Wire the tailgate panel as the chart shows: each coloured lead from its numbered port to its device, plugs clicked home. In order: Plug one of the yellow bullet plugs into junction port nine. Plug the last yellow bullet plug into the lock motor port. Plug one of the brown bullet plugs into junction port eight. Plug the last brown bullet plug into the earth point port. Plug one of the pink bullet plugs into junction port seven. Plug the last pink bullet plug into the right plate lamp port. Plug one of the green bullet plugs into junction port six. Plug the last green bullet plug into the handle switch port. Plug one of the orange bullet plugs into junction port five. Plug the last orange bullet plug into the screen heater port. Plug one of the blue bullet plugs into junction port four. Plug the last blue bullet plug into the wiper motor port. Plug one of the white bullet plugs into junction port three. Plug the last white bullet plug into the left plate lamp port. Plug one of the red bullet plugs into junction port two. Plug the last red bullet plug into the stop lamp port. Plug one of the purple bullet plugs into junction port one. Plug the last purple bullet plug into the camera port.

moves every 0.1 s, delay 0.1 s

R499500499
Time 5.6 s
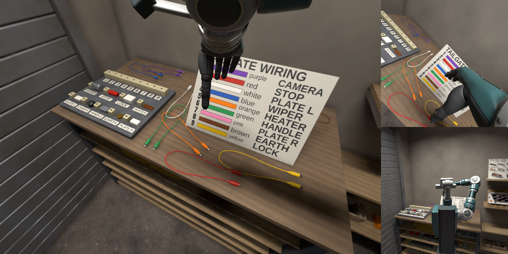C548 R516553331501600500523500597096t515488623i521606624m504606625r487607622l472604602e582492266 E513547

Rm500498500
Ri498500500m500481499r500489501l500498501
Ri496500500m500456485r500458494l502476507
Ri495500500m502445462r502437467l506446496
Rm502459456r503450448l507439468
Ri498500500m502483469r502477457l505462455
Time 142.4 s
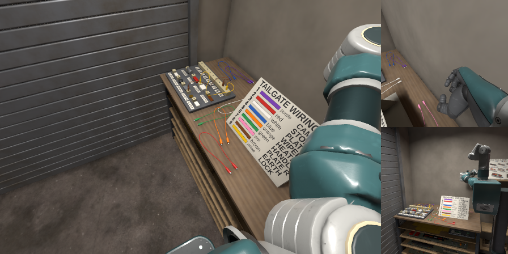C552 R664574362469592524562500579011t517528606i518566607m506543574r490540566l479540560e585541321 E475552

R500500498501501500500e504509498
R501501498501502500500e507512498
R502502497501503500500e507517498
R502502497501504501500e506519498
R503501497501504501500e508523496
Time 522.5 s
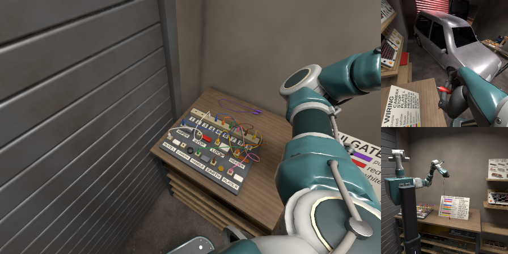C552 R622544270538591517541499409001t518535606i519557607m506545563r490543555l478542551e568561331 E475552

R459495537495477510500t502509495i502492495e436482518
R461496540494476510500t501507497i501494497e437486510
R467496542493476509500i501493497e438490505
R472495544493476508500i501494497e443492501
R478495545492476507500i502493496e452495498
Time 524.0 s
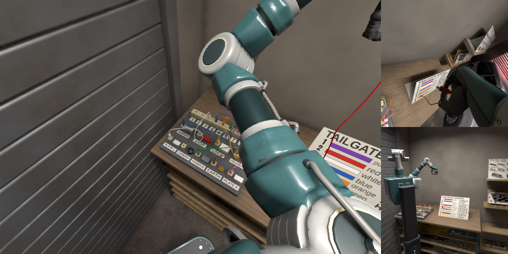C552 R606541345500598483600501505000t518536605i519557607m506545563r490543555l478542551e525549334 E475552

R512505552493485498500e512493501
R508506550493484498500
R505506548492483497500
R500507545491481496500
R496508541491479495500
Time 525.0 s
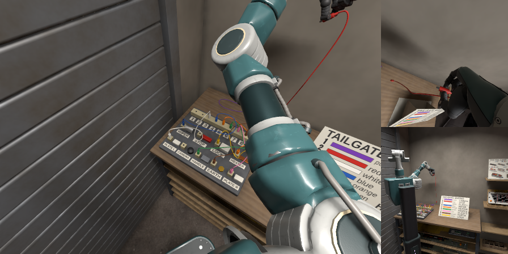C552 R606547388530588462579500562000t518536606i519557607m506545563r490543555l478542551e531547335 E475552

R486504515499494498500t501510496i501489494m500501499l501500499
R490502508t501507497i501492496
hold
R500499497500500500500
Rm500499501l500500501
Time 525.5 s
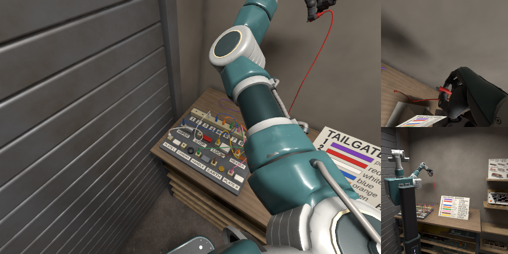C552 R602549393533587463575500566002t518535606i519557608m506546562r490543555l478542550e530547334 E475552

hold
R499499498
hold
hold
hold
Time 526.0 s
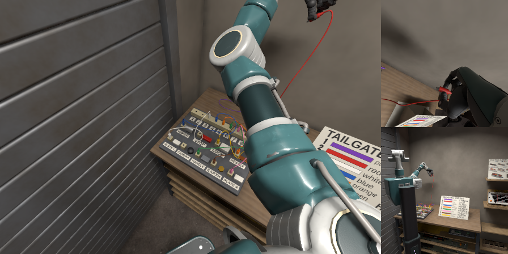C552 R602549393533587463575500566001t518535606i520557608m506545563r490543555l478542551e530547334 E475552

hold
hold
hold
hold
hold
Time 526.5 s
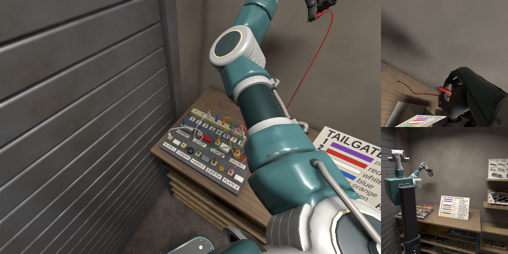C552 R602549393533587463575500566001t518535606i520557608m506545563r490543555l478542551e530547334 E475552

hold
hold
hold
hold
hold
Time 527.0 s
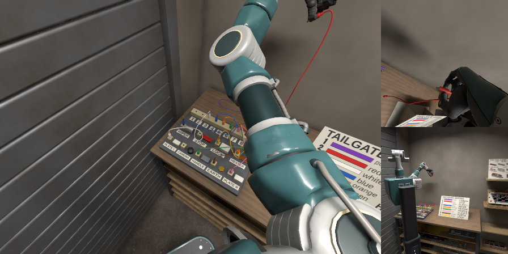C552 R602549393533587463575500566001t518535606i520557608m506545563r490543555l478542551e530547334 E475552

hold
hold
hold
hold
hold
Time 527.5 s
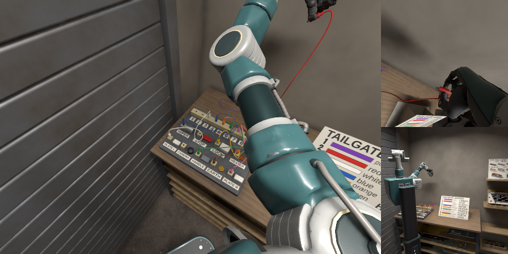C552 R602549393533587463575500566001t518535606i520557608m506545563r490543555l478542551e530547334 E475552

hold
hold
hold
hold
hold
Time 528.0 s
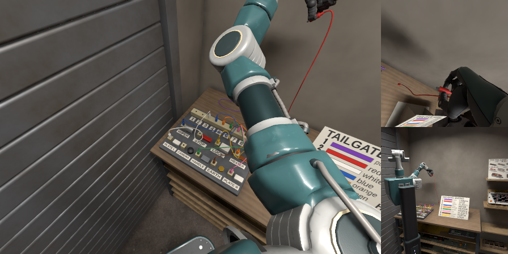C552 R602549393533587463575500566001t518535606i520557608m506545563r490543555l478542551e530547334 E475552

hold
hold
hold
hold
hold
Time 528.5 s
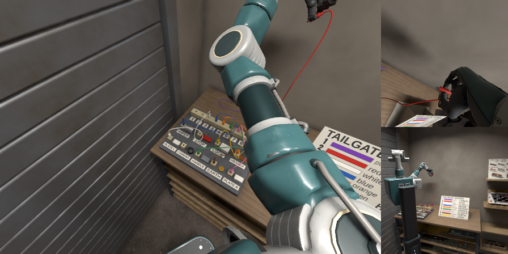C552 R602549393533587463575500566001t518535606i520557608m506545563r490543555l478542551e530547334 E475552

hold
Rt502508496
hold
hold
hold
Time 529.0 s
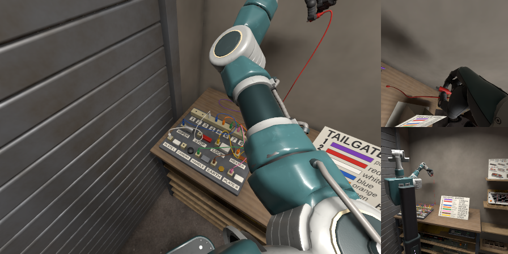C552 R602549393533587463575500566001t519534606i520557608m506545563r490543555l478542551e530547334 E475552

hold
hold
hold
hold
hold
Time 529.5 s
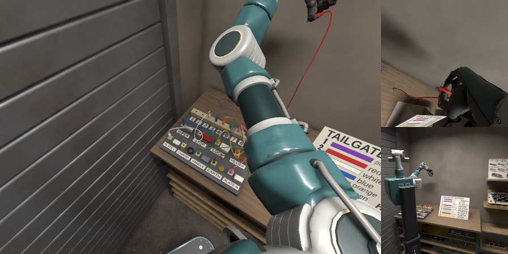C552 R602549393533587463575500566001t519534606i520557608m506545563r490543555l478542551e530547334 E475552

hold
hold
hold
hold
hold
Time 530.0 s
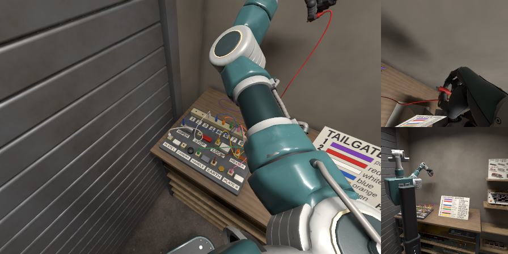C552 R602549393533587463575500566001t519534606i520557608m506545563r490543555l478542551e530547334 E475552

hold
hold
hold
hold
hold
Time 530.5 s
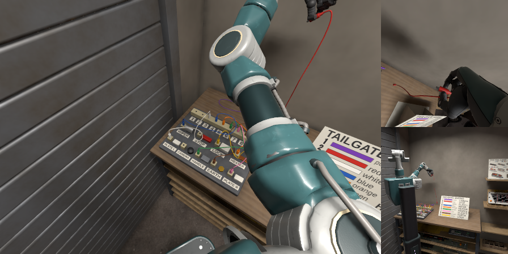C552 R602549393533587463575500566001t519534606i520557608m506545563r490543555l478542551e530547334 E475552

hold
hold
hold
hold
hold
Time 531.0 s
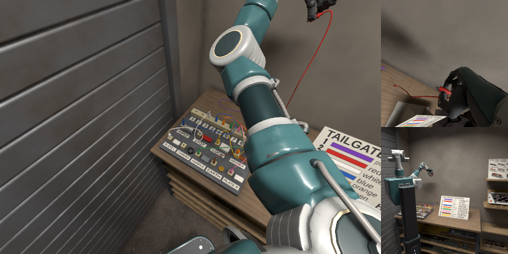C552 R602549393533587463575500566001t519534606i520557608m506545563r490543555l478542551e530547334 E475552

hold
hold
hold
hold
hold
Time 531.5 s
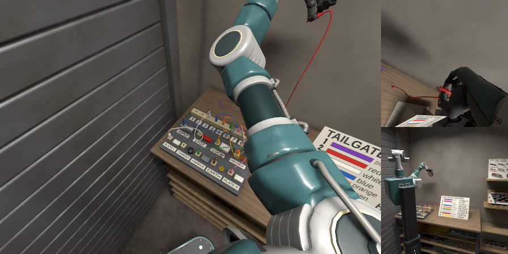C552 R602549393533587463575500566001t519534606i520557608m506545563r490543555l478542551e530547334 E475552

hold
hold
hold
hold
hold
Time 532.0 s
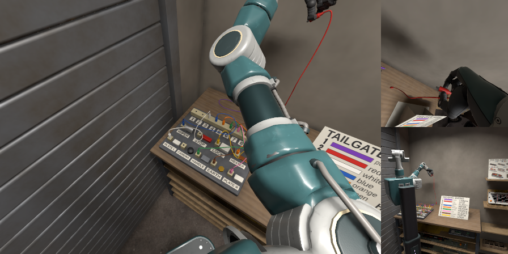C552 R602549393533587463575500566001t519534606i520557608m506545563r490543555l478542551e530547334 E475552

hold
hold
hold
hold
hold
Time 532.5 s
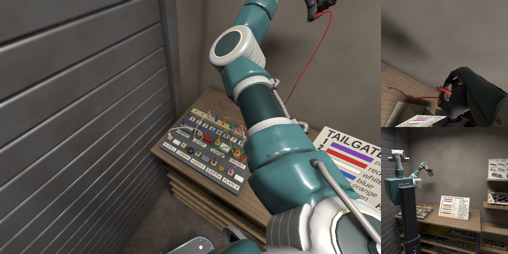C552 R602549393533587463575500566001t519534606i520557608m506545563r490543555l478542551e530547334 E475552

hold
hold
hold
hold
hold
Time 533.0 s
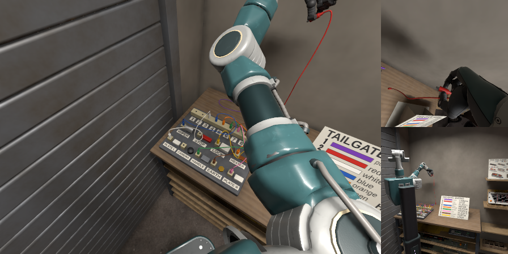C552 R602549393533587463575500566001t519534606i520557608m506545563r490543555l478542551e530547334 E475552

hold
hold
hold
hold
hold
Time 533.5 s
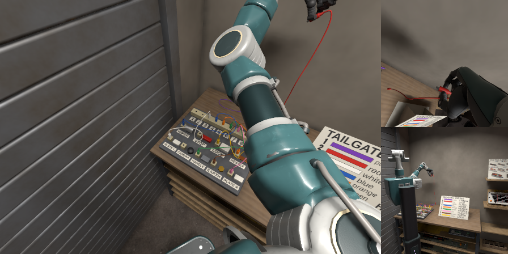C552 R602549393533587463575500566001t519534606i520557608m506545563r490543555l478542551e530547334 E475552

hold
hold
hold
hold
hold
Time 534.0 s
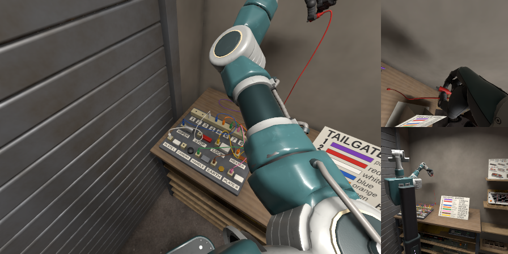C552 R602549393533587463575500566001t519534606i520557608m506545563r490543555l478542551e530547334 E475552

hold
hold
hold
hold
hold
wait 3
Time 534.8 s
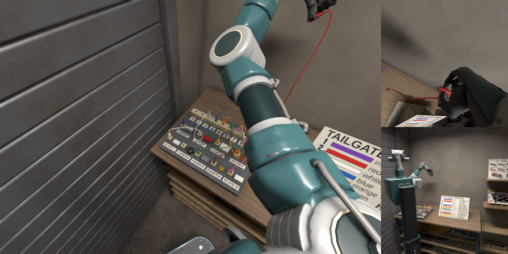C552 R602549393533587463575500566001t519534606i520557608m506545563r490543555l478542551e530547334 E475552

hold
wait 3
R496505501499499500500
R492510504499498499500
R490513506499498499500
R490512506499498499500
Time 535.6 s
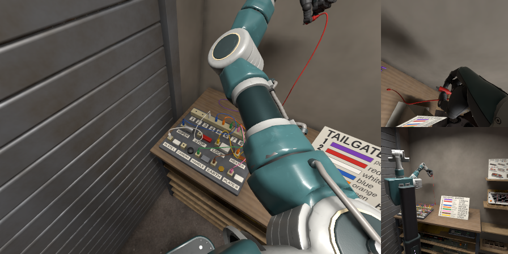C552 R600552395534586462574500567001t519534606i520557608m506545563r490543555l478542551e529550335 E475552

R490512506499497499500
R491513506499497498500
R491513506499498499500
R491513506499498499500
R491512506499498499500
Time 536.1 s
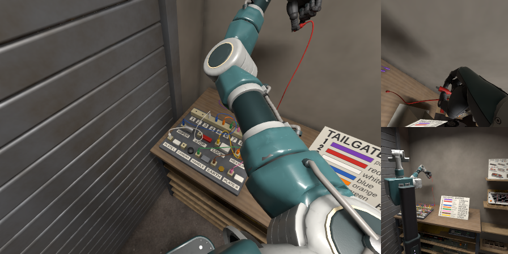C552 R596559399538584462571500570001t519534606i520557608m506545563r490543555l478542551e527554334 E475552

R490512506499497499500
R490512506499497499500
R490513506499497498500
R491513506499498498500
R491512504499498499500
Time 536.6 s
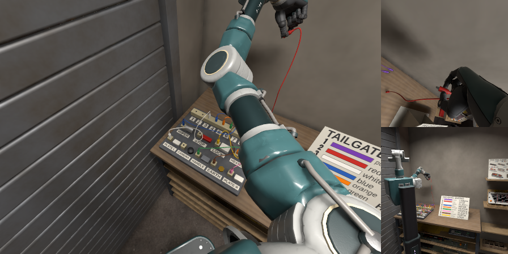C552 R591566404542582462568500574001t519534606i520557608m506545563r490543555l478542551e525558334 E475552

R496509495499498499500
R501507484499498499500
R506506474499497499500
R507507469499497499500
R509510464499497498500
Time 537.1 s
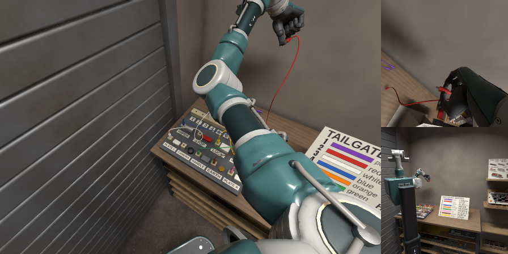C552 R593571395545581462564500577001t519534606i520557608m506545563r490543555l478542551e519567332 E475552

R509511461498496497500e482525489
R510513456498496497500
R511514453498496497500t502509496i501491494
R511518453498496497500t502508497i501492495
R510522457497496497500e494533484
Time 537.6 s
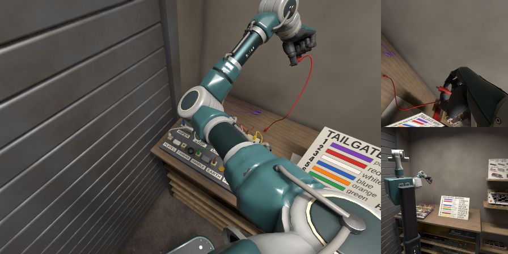C552 R598579375551578464558500581001t520534607i519556607m506545563r490543555l478542551e510582325 E475552

R508528466497497497500e502540482
R505532476498498497500e509544481
R502532486498498497500t500509496e512541481
R501528491e509530484
R500520494499500499500e507520488
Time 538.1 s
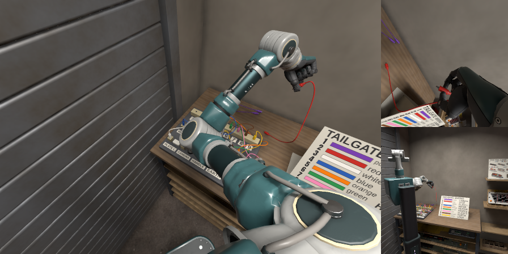C552 R601594364556574463554500584001t519534607i520556607m506545563r490543555l478542551e512601315 E475552

R499514495499500499500e506514491
Re505509495
R500502498
hold
hold
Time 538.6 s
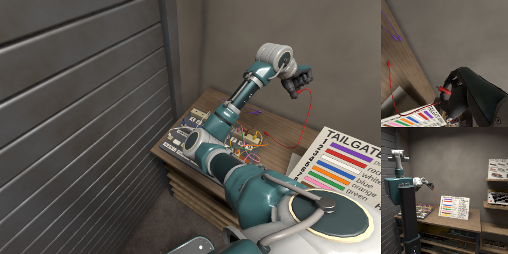C552 R601598363557573462554501584001t519534607i520556607m506545563r490543555l478542551e514606312 E475552

hold
hold
hold
R500498497
hold
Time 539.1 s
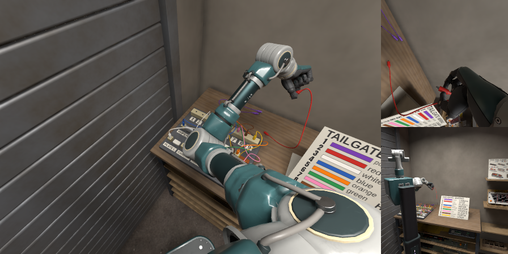C552 R601598363557573462554501584001t519534607i520556607m506545563r490543555l478542551e514605312 E475552

hold
hold
R499503508500499499500e510505500
R499507518499498497500e520510499
R500512529498497496500e530513499
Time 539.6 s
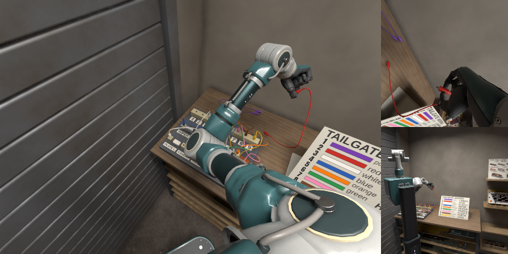C552 R601599367559572463553500585001t519534607i520556607m506545563r490543555l478542551e517607312 E475552

R500515536498497496500e535511500
R500515536498497496500t501510495e537508502
R499513532498497496500t502512494i501491495e534505503
R499511525499497497500t502513493i501489494e524501504
R499508518500498497500t502515491i502487492
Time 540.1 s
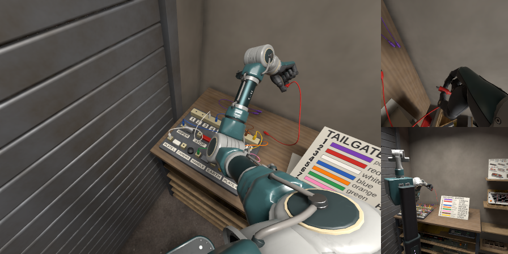C552 R601606384566565462549501587001t519535607i519556607m506545563r490543555l478542551e533611313 E475552

R499504510t501514492i501488493
R499501504500499499500t500509495i501493496m500501499
R499499501t500508496
Ri498492495
Rt502508496i501493496
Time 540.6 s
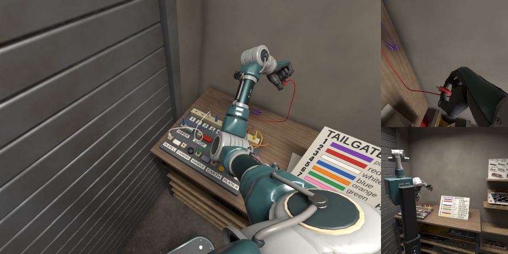C552 R601608387567564463548500588002t519535606i519557607m506546562r490543555l478542551e534610314 E475552

hold
hold
B499499507
B496496521
B492493539
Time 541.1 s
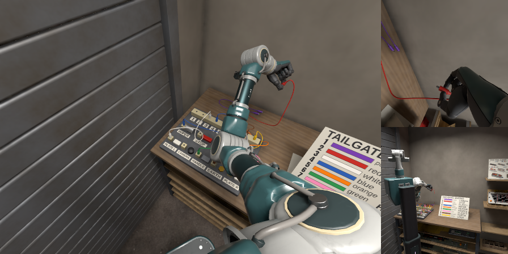C552 R601608387567564463548500588002t520535606i519557607m506546562r490543555l478542551e534610314 E475552

B488490554
R500499498 B486488565
B485487571
B485486574
B485486572
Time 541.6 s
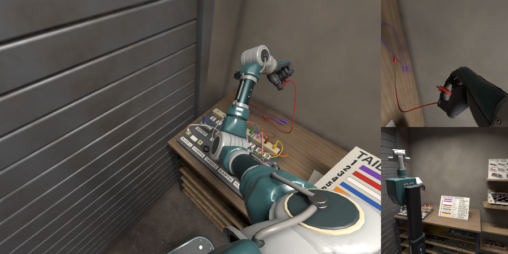C552 R601608388567564463548500588002t520535606i519557607m506546562r490543555l478542551e534610314 E475552

B487487567
B489490557
B491493543
B494496527
hold
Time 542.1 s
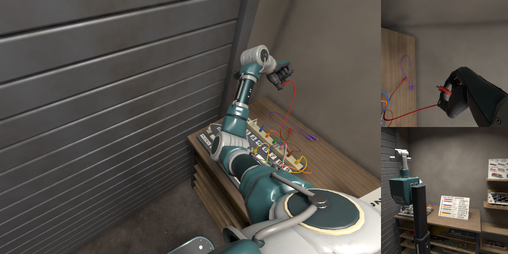C552 R601608388567564463548500588002t520535606i519557607m506546562r490543555l478542551e534610314 E475552

hold
Rt499508496m500499501
hold
hold
hold
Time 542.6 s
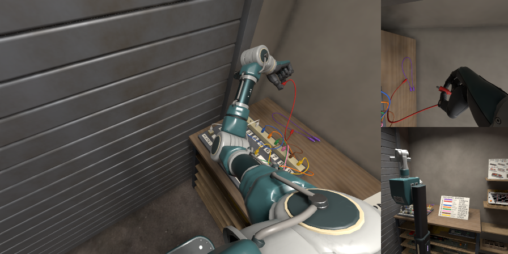C552 R601608388567564463548500588001t518535606i519557607m506545563r490543555l478542551e534610314 E475552

hold
hold
R499500499
R499504498e501503501
R499511498e501511501
